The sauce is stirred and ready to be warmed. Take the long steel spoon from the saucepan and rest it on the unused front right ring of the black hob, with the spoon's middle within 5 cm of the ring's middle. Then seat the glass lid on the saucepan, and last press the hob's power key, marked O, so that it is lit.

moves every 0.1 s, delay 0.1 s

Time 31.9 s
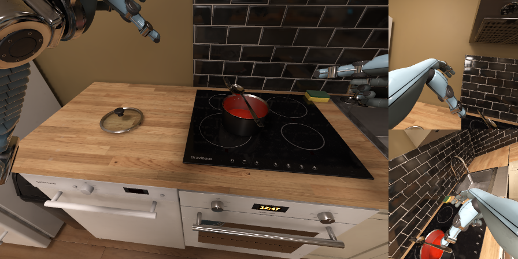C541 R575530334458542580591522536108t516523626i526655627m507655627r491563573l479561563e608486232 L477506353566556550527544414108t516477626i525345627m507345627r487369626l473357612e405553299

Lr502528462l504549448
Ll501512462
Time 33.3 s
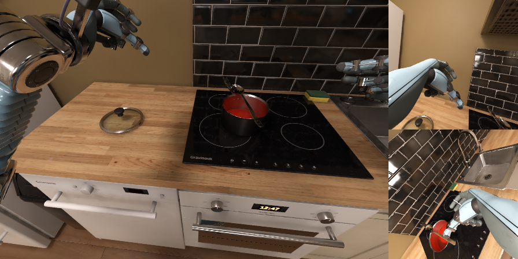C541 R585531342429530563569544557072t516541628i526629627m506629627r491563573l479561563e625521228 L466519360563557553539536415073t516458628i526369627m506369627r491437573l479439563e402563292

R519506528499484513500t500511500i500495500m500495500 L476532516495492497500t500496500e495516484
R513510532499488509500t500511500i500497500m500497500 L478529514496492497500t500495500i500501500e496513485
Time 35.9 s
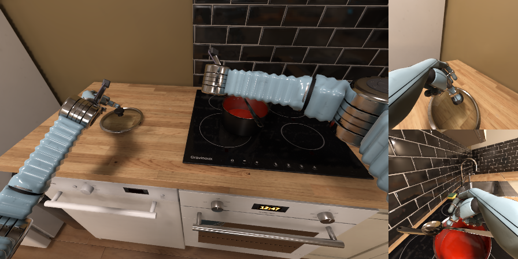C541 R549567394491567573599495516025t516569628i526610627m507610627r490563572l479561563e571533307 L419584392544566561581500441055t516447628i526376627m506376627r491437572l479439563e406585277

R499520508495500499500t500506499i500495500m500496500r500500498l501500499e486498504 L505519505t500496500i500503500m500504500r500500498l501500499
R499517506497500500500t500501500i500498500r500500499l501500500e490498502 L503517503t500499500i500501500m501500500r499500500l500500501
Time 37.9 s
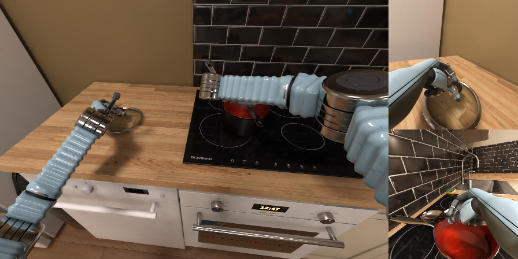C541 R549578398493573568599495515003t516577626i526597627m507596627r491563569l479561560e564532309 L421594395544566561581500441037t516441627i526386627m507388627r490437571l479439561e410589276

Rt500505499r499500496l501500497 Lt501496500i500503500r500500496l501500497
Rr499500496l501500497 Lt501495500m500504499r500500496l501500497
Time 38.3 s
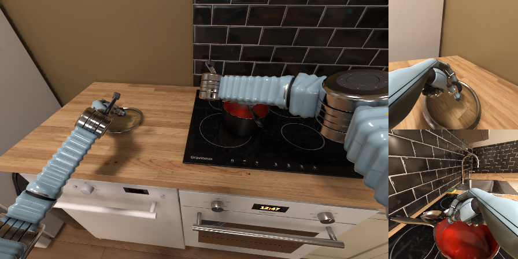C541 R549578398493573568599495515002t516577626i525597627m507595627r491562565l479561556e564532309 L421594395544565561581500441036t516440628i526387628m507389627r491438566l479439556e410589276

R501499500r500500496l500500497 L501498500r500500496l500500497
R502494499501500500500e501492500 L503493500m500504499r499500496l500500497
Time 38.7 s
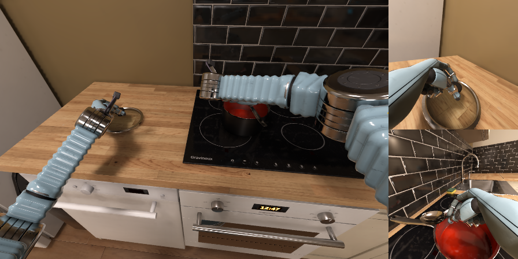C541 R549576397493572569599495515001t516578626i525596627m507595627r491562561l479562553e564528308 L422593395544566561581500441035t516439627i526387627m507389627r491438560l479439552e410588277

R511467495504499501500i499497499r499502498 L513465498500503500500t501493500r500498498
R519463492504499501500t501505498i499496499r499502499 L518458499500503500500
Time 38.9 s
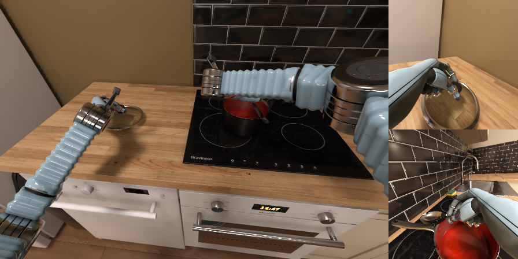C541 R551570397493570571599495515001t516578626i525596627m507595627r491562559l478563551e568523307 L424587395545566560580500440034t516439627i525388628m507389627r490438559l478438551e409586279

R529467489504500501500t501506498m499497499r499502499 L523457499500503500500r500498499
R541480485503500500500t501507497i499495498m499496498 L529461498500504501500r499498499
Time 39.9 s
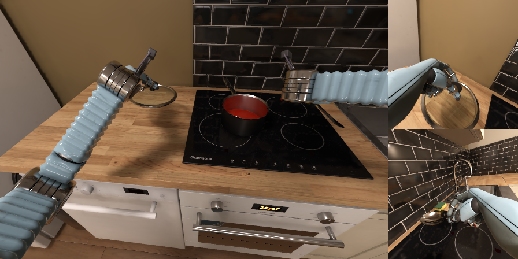C541 R597567381491567574598495517000t515579626i526596627m506594627r490564558l478563551e606519283 L466562393557566549565500424034t516439627i525387628m507389627r490435558l478438551e424579298

R510543496497501499500 L547495498500508500500e522497512
R505542497496500499500 L548495497500508500500e524497512
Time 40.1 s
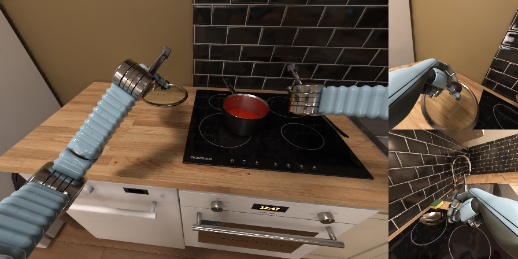C541 R600574380491568573598495517000t515579626i526596627m506594627r490564558l478563551e606521283 L474562393559566547562500422034t516439627i525387628m507389627r490435558l478438551e427578300

R503538498497500499500 L548494497500508500500e525496512
R502531499498501500500 L548494497500507499500e525495511
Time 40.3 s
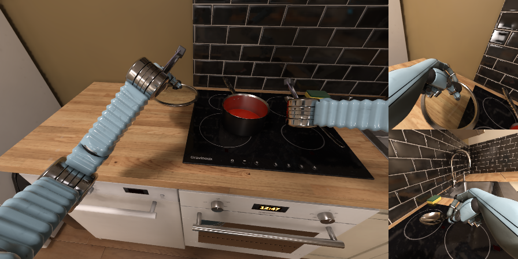C541 R602586379492570571598495517000t515579626i526596627m506594627r490564558l478563551e605528285 L488561392562566542556500417034t516439627i525387628m507389627r490435558l478438551e435577303

R500524499498500500500 L547495498500507499500e525494509
R500516499 L546495498501507500500e525493508
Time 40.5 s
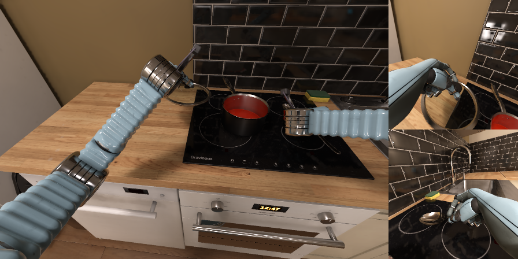C541 R602592379492571570598495517000t515579626i526596627m506594627r490564558l478563551e604529286 L496560391564566539553500415034t516439627i525387628m507389627r490435558l478438551e438576305

R500510499499500500500 L546494497501508500500e525493508
L546494497500508500500e526492508
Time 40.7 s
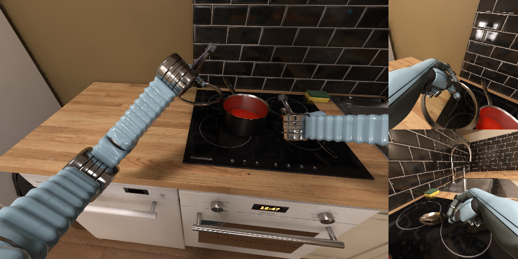C541 R602596379492572569598495517000t515579626i526596627m506594627r490564558l478563551e604532287 L509559391566566535547500412034t516439627i525387628m507389627r490435558l478438551e447574308

R499500500 L546495498500507500500e527491507
L546495497500507500500e527491506
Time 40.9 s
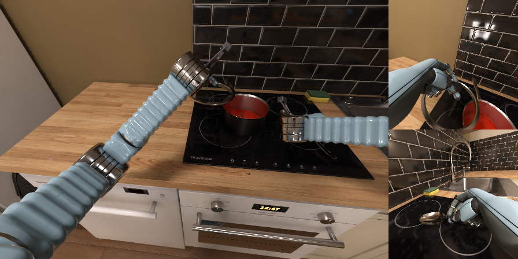C541 R602597379492572569598495517000t515579626i526596627m506594627r490564558l478563551e603532287 L520558391568566531541500409034t516439627i525387628m507389627r490435558l478438551e453572309

L544496497500507499500e525491504
R500499499 L538499498500506499500e522492502
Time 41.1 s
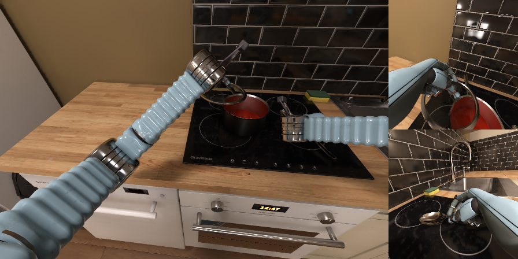C541 R602597379492572569598495517000t515579626i526596627m506594627r490564558l478563551e603532287 L528557390569566528538500407034t516439627i525387628m507389627r490435558l478438551e456571310

L533502498501505500500e519494501
L529505498501505500500e512493502
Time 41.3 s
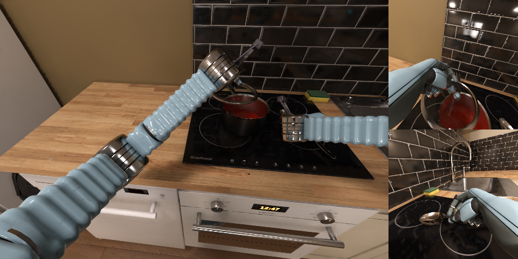C541 R602597379492572569598495517000t515579626i526596627m506594627r490564558l478563551e603532287 L538558390571566524532500405034t516439627i525387628m507389627r490435558l478438551e463568311

L524507498500504500500e506491504
L515506499500503499500e504494503
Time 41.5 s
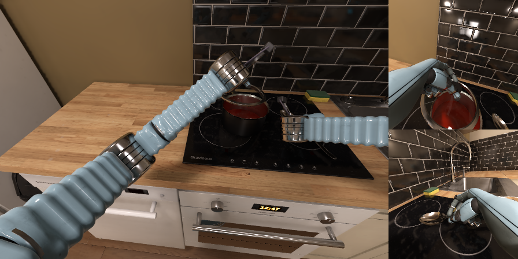C541 R602597379492572569598495517000t515579626i526596627m506594627r490564558l478563551e603532287 L545559389572566522529500404034t516439627i525387628m507389627r490435558l478438551e465566311

L508503500e503498500
L503500499e502499500
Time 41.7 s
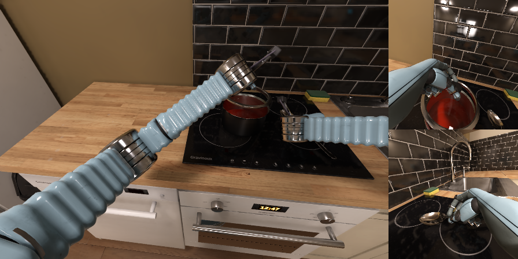C541 R602597379492572569598495517000t515579626i526596627m506594627r490564558l478563551e603532287 L548561389572566521527500404034t516439627i525387628m507389627r490435558l478438551e465566311

L500499499500500500500
hold
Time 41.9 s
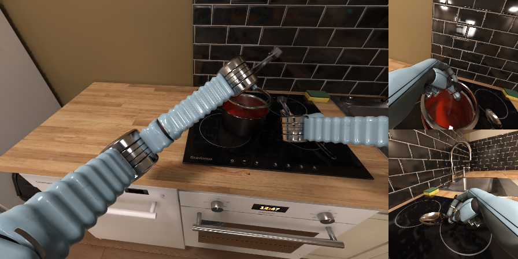C541 R602597379492572569598495517000t515579626i526596627m506594627r490564558l478563551e603532287 L549561389573566521527500404034t516439627i525387628m507389627r490435558l478438551e466566311

hold
hold
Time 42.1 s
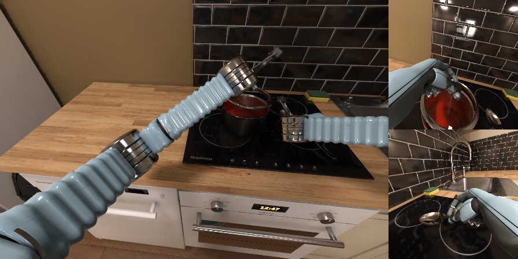C541 R602597379492572569598495517000t515579626i526596627m506594627r490564558l478563551e603532287 L549561389572566521527500404034t516439627i525387628m507389627r490435558l478438551e466566311

hold
R500498499 L499498499
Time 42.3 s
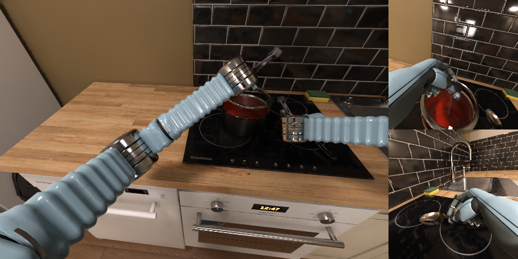C541 R602597379492572569598495517000t515579626i526596627m506594627r490564558l478563551e603532287 L549561389572566521527500404034t516439627i525387628m507389627r490435558l478438551e466566311

hold
hold
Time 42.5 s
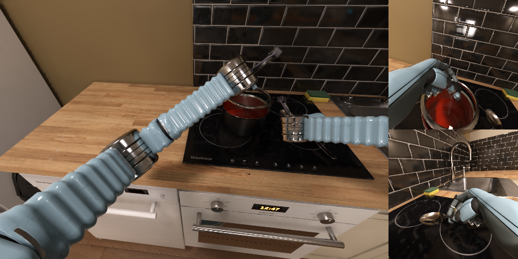C541 R602597379492572569598495517000t515579626i526596627m506594627r490564558l478563551e604532287 L549561389573566521527500404034t516439627i525387628m507389627r490435558l478438551e465566311

L499498499
hold
hold
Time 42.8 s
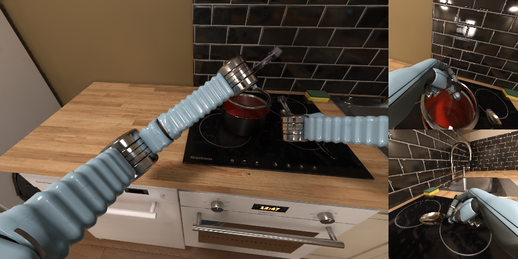C541 R602597379492572569598495517000t515579626i526596627m506594627r490564558l478563551e604532287 L549561389573566521527500404034t516439627i525387628m507389627r490435558l478438551e465566311

R499501499
R499503499
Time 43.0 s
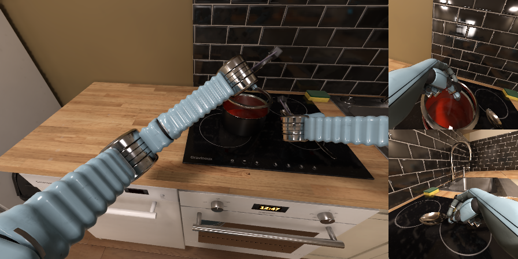C541 R602597379492572569598495517000t515579626i526596627m506594627r490564558l478563551e604532287 L549561389573566521527500404034t516439627i525387628m507389627r490435558l478438551e465566312

R500505499
R500505499
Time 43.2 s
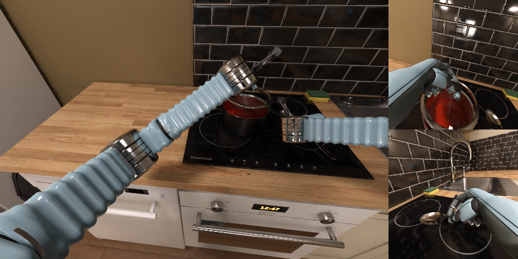C541 R602598379492572569598495517000t515579626i526596627m506594627r490564558l478563551e603533287 L549561389573566521527500404034t516439627i525387628m507389627r490435558l478438551e465566311

R499505499
R499505499
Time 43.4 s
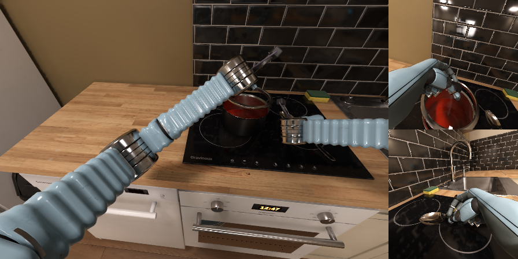C541 R602600379492572569598495517000t515579626i526596627m506594627r490564558l478563551e603534287 L549561389572566521527500404034t516439627i525387628m507389627r490435558l478438551e465566312

R500505499
R500504499
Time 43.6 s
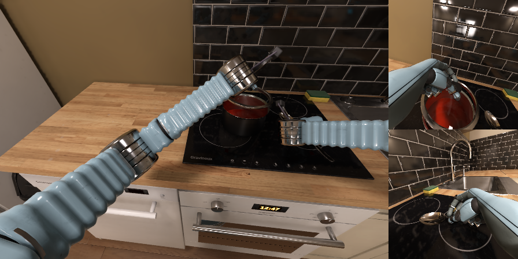C541 R602601379492572569598495517000t515579626i526596627m506594627r490564558l478563551e603534287 L549561389573566521527500404034t516439627i525387628m507389627r490435558l478438551e465566312

R500499499
hold
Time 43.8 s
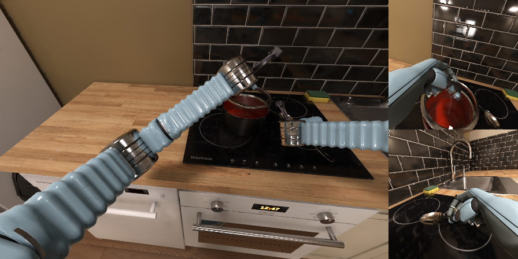C541 R602601379492572569598495517000t515579626i526596627m506594627r490564558l478563551e603534288 L549561389573566521527500404034t516439627i525387628m507389627r490435558l478438551e466566312

R500499500t501505499m500497498
hold
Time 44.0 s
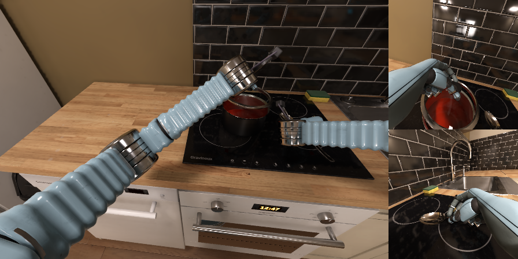C541 R602601379492572568598495517000t515579626i526596627m506594627r490564558l478563551e603534287 L549561389572566521527500404034t516439627i525387628m507389627r490435558l478438551e465566312

hold
hold
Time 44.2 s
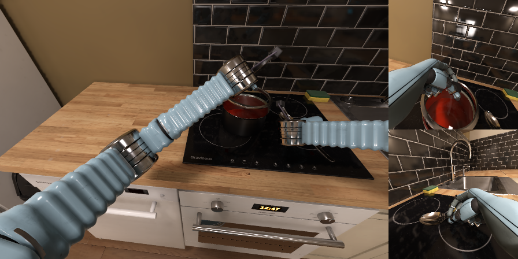C541 R602600379492572569598495517000t515579626i526596627m506594627r490564558l478563551e603534287 L549561389573566521527500404034t516439627i525387628m507389627r490435558l478438551e465566312

Rt501505498i499496499
Rt500502499i500498499m500499499
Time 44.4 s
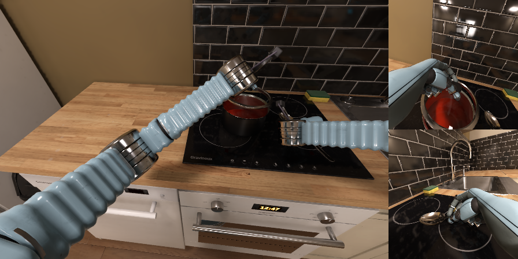C541 R602600379492572569598495517000t515579626i526596627m506594627r490564558l478563551e603534287 L549561389573566521527500404034t516439627i525387628m507389627r490435558l478438551e465566312

R499498499t500499500i500501500m500501500
Rt500496500i500503500m500503500
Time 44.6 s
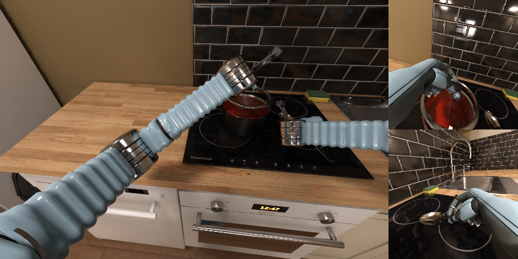C541 R602600379492572569598495517001t515578626i526596627m506595627r490564558l478563551e603534287 L549561389573566521527500404034t516439627i525387628m507389627r490435558l478438551e465566311

R500497500t500495500i500505501m500505500
R500497500t500493500i500503500r500500501l500500501
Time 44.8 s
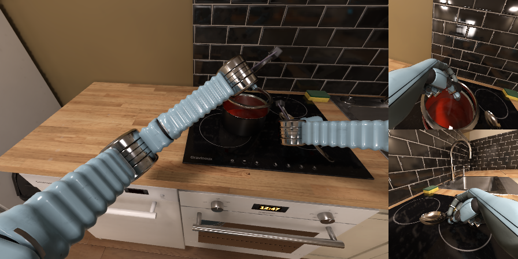C541 R602600379492572569598495517006t515576626i526599628m506597627r490564558l478563551e603534287 L549561389573566521527500404034t516439627i525387628m507389627r490435558l478438551e465566312

R500493499t499492501i500507500m500508500r500499502l500500502
R500487499t501487502i500521499m500523499r501497506l500501504
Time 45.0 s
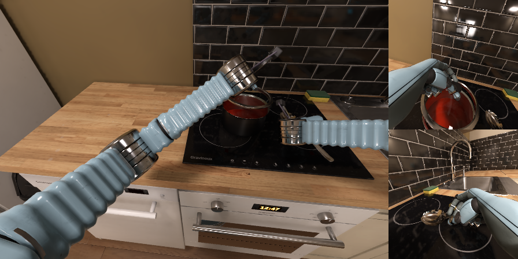C541 R602599379492572569598495517014t515571626i526601628m507601627r490564559l478563552e603533287 L549561389573566521527500404034t516439627i525387628m507389627r490435558l478438551e465566311

R500478497t501484502i499522500m500523500r500499508l501499505
R501470494501500500500t501487501i500517500m500517500r500500506l503496506
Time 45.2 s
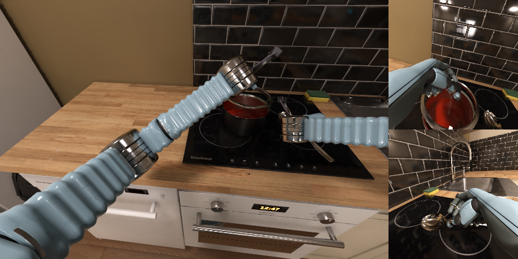C541 R602595379492572569598495517040t516562628i526618628m507618627r491562564l478563555e604531286 L549561389573566520527500404034t516439627i525387628m507389627r490435558l478438551e465566311

R504464487502500500500t500494500i500507500r500500503l502498506 L499502499500500499500
R507461480503500500500t500497499r500500503l501499504 L499506499501500498500
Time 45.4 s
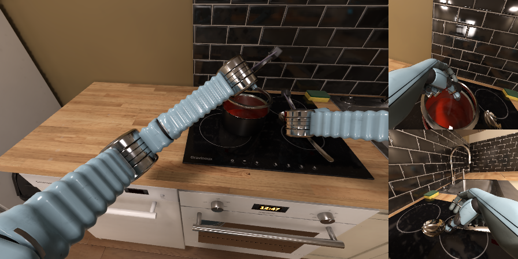C541 R603587376492571570598495517054t515553630i526624628m507624627r491562567l479560559e607526283 L549561389573565520527500404034t516439627i525387628m507389627r490435558l478438551e465566311

R509459474504500501500t501500498r500500503 L499509499501500497500
R510458471505500501500r500500503l501500502 L499510499501500497500
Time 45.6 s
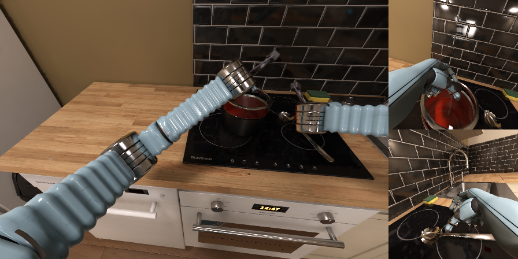C541 R605578371492569572598495517055t516553628i526625628m507625627r491562568l479560561e611521276 L548563389574564521527500404034t516439627i525387628m507389627r490435558l478438551e465569310

R509462473505500501500r500500503l501501502 L500509499
R507469479504500501500r500501502 L499509499
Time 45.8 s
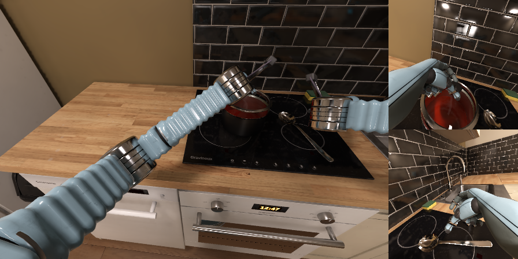C541 R607569365491566575598495517055t516554628i526625628m507625627r491562570l479560562e615517269 L549566389575562521527500404034t516439627i525387628m507389627r490435558l478438551e464570310

R505479486 L499507499
R503487491501500500500 L499506499
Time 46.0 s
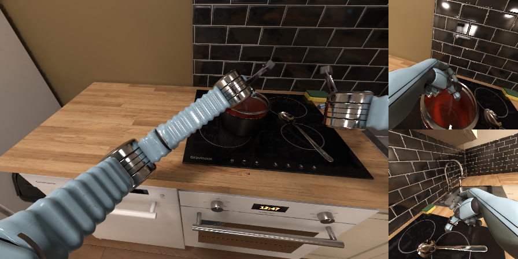C541 R608565362491565576599495516054t516554628i526625628m507625627r491563571l480561563e616516266 L548567389575562521527500404034t516439627i525387628m507389627r490435558l478438551e464571309

R501494495 L500503499
hold
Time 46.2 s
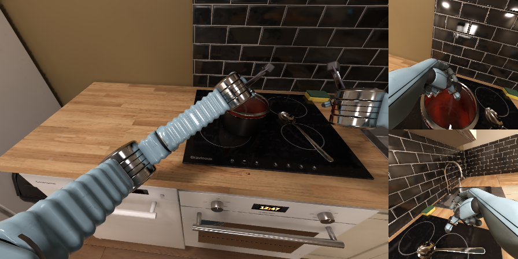C541 R609562361491564576598495516054t516554628i526625628m507625627r491563571l480561563e617515263 L548569389575562521527500404034t516439627i525387628m507389627r490435558l478438551e464572309

hold
L499499500
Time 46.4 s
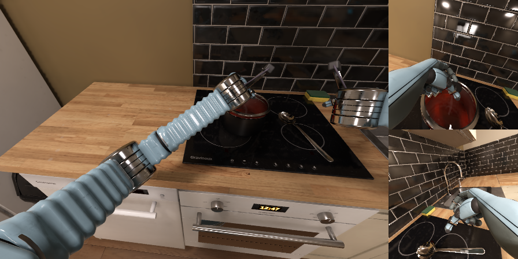C541 R609562361491564576598495516054t516554628i526625628m507625627r491563571l480561563e617515263 L549569389575562521527500404034t516439627i525387628m507389627r490435558l478438551e464572308

hold
L499501500
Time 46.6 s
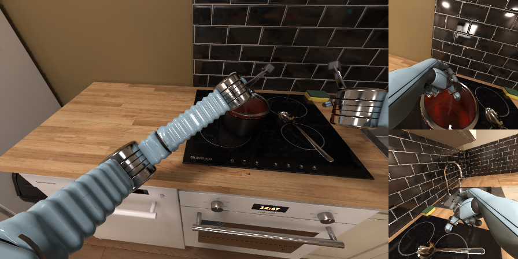C541 R609562361491564576599495516054t516554628i526625628m507625627r491563571l480561563e617515263 L549569389575562521527500404034t516439627i525387628m507389627r490435558l478438551e464572309

L499503499
L499504499e496500500
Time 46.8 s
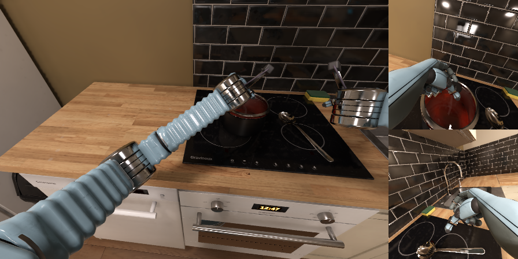C541 R609562361491564576599495516054t516554628i526625628m507625627r491563571l480561563e617515263 L548569389575563521527500404034t516439627i525387628m507389627r490435558l478438551e464572308

L500504499501500499500e495498502
L499504500e496499501
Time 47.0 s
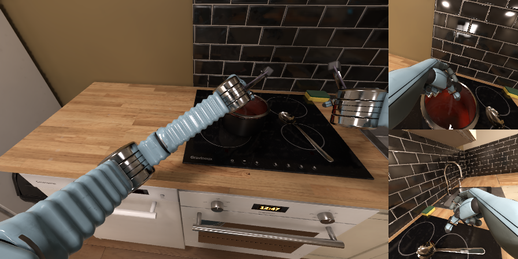C541 R609562361491564576599495516054t516554628i526625628m507625627r491563571l480561563e617515263 L549571389575562522527501404034t516439627i525387628m507389627r490435558l478438551e463572309

L499504500
hold
